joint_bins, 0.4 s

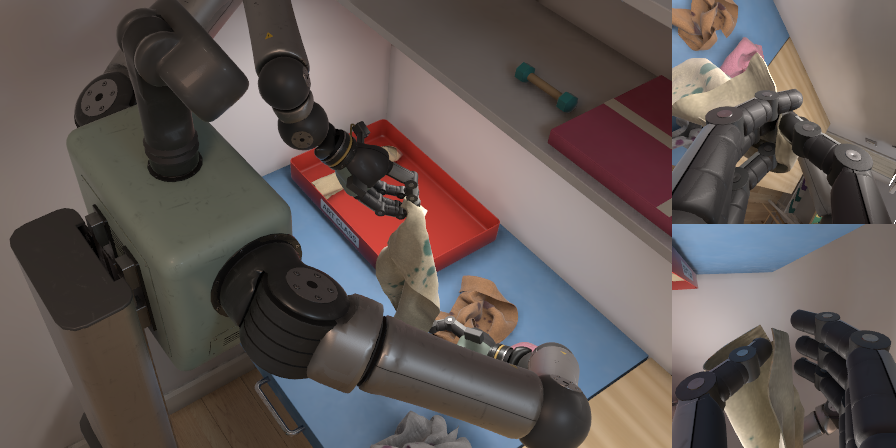R joints 63 46 -108 78 -28 63 -69, 418 -121 157, -35 90 -26, -93 -36 1, 19, tips 0 -19 145, 23 15 147, 0 17 147, -23 15 147. L joints 118 19 -95 143 -70 -29 -8, 421 -52 453, 58 -45 -68, 46 -50 73, 0, tips 0 5 144, 23 5 144, 0 -11 149, -23 7 143. Torso joints 891. Base. Camera -212 -704 1349, 41 55 -73, 81 -59 1

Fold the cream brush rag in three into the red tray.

128 128 128 128 128 128 128 7 128 132 128 128 123 128 128 122 128 128 123 128 128 128 128 128 128 128 128 0 128 128 128 128 128 128 128 128 128 128 128 128 128 128 128 128
